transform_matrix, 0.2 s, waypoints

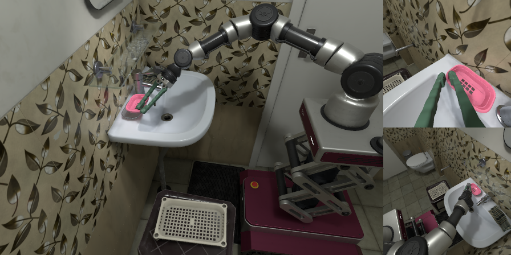R 827 29 893, 59 52 -62, 77 -59 24, 8. Camera 522 764 1501, 10 -73 -68, -99 -13 0
matrix: 0.237 0.772 0.590 0.827 0.620 -0.588 0.520 0.029 0.748 0.242 -0.618 0.893; gripper: 0.008

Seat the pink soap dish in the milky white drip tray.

matrix: 0.232 0.770 0.594 0.850 0.618 -0.588 0.521 0.024 0.751 0.246 -0.613 0.884; gripper: 0.000
